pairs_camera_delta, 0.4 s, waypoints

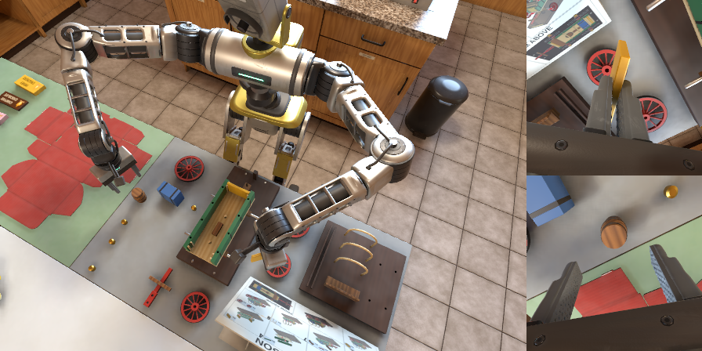R -434 18 926, -2 48 88, -67 64 -37, 70. L 7 205 766, -8 48 87, -29 -85 45, 7. Base. Camera 953, 2 -48 -88

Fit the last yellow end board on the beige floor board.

R: position x=+0 y=+0 z=+1 rotation rx=+0.0 ry=+0.0 rz=+0.0 | L: position x=-110 y=-27 z=-26 rotation rx=-0.8 ry=+10.5 rz=+24.4 grip=-7 | base forward=+0 left=+0 turn_left=+0.0
